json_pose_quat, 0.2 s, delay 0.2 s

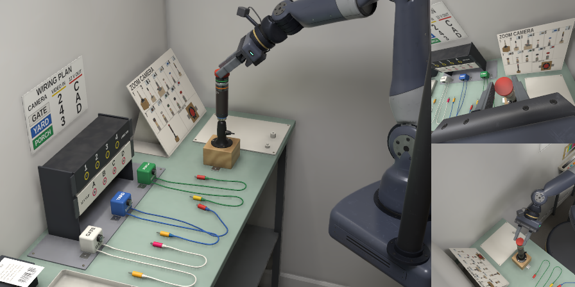R 562 178 273, 53 52 -67, 70 -71 0, 39. Camera -671 1115 912, 70 -52 -49, -60 -80 0
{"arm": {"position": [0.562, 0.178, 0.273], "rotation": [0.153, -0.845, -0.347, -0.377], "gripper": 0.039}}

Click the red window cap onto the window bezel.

{"arm": {"position": [0.561, 0.177, 0.270], "rotation": [0.150, -0.850, -0.349, -0.366], "gripper": 0.031}}
